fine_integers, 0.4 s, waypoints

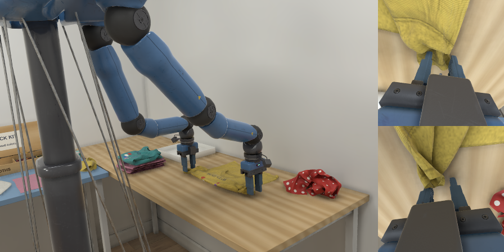R 574 -5 825, 0 0 -100, 98 20 0, 36. L 472 396 826, -1 0 -100, -98 -20 1, 35. Base. Camera -156 -1099 1368, 39 90 -20, 91 -41 -7
57446,-491,82538,19786,24356,-28,3561,47214,39591,82563,24282,-19855,-69,3534,0,0,0

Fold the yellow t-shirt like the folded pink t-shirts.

57895,-1059,86102,19853,24436,-115,4336,47423,40249,86201,24306,-19865,61,4434,1,-8,-4
